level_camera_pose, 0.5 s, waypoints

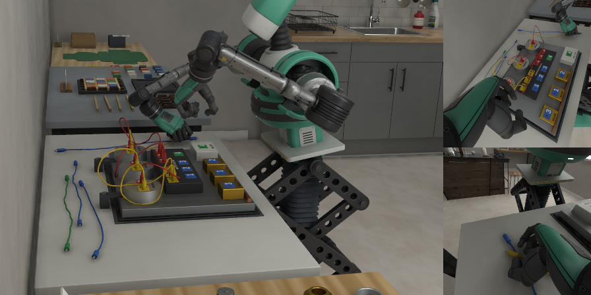R -123 671 2323, 22 86 47, 90 1 -44, 12, tips 17 28 106, 17 66 108, 7 44 74, -10 40 66, -21 39 60. L -32 418 1644, 38 90 23, 86 -25 -44, 12, tips 18 -28 106, 17 -66 108, 7 -43 74, -10 -41 66, -22 -39 60. Base. Camera 680, 1 29 96, 100 -4 0
R469668831522586547590501456012t500500500i500500500m500500500r500500500l500500500 L492605661538590523586475456012t500500500i500500500m500500500r500500500l500500500 B500500500

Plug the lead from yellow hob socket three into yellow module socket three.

R469670831524585546588501453011 Lr500500498 B500499500
